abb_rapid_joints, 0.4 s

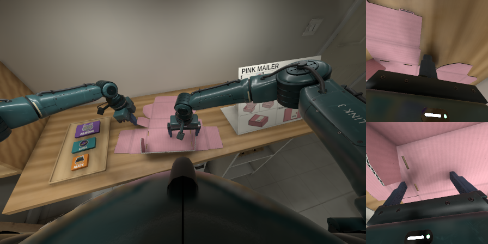R joints 87 9 -117 83 84 -61 74, 467 -4 16, 11 1 -99, -6 100 0, 110. L joints 74 45 -93 78 94 -64 -57, 525 232 29, 3 -26 -97, 100 5 2, 0. Torso joints 468. Base. Head 0 50. Camera 103 1 532, 65 0 -76, 0 -100 0
T_ROB_R: MoveAbsJ [87.0,8.6,-116.8,82.8,84.1,-60.8,74.2], vmax, fine, tool0;
T_ROB_R: g_MoveTo 109.9;
T_ROB_L: MoveAbsJ [73.5,44.8,-92.8,78.1,93.8,-64.1,-57.0], vmax, fine, tool0;
T_ROB_L: g_MoveTo 0.0;
Set_torso [468.5];
Set_base [0.0,0.0,0.0];
Set_head [0.0,49.9];

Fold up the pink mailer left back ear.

T_ROB_R: MoveAbsJ [85.6,8.1,-117.4,81.5,83.4,-59.5,73.7], vmax, fine, tool0;
T_ROB_R: g_MoveTo 110.0;
T_ROB_L: MoveAbsJ [73.5,39.3,-92.7,80.0,93.6,-57.4,-51.5], vmax, fine, tool0;
T_ROB_L: g_MoveTo 0.3;
Set_torso [467.1];
Set_base [0.0,-0.3,-0.1];
Set_head [0.1,49.8];
